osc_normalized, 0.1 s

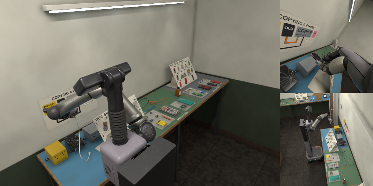R 517 -19 326, 41 -22 -89, 19 -93 31, 3, tips 13 29 104, 21 43 106, 5 46 105, -9 36 47. Base. Camera -445 366 917, 63 -64 -44, -73 -69 -5

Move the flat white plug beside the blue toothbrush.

[0.016, -0.011, 0.118, -0.076, -0.046, 0.143, 1.00, 0.000, 0.000, 0.000, 0.000, 0.000, 0.000, 0.000, 0.000, 0.000, 0.000, 0.000, 0.000, 0.000, 0.000, 0.000]
